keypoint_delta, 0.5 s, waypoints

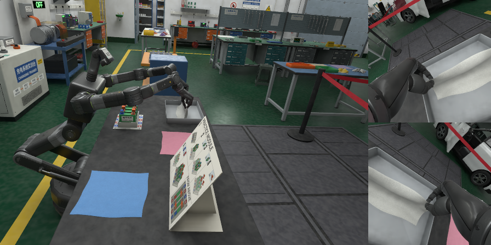R 62 610 1503, -2 100 7, 99 1 11, 0, tips 14 41 123, 16 54 125, 7 45 63, -10 43 56, -22 42 51. L 38 610 1716, 1 97 -22, -99 -1 -10, 0, tips 15 -41 123, 17 -55 124, 6 -45 63, -10 -43 56, -22 -42 51. Base. Camera 1513, 3 44 90, 100 -8 0

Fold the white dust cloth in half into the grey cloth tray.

R523523503495500498495501499t502514495i502487495m500500500r500500500l501499501 L523522503496500500496501500t502488495i501512495m500500500r500500500l500500500 B500500500
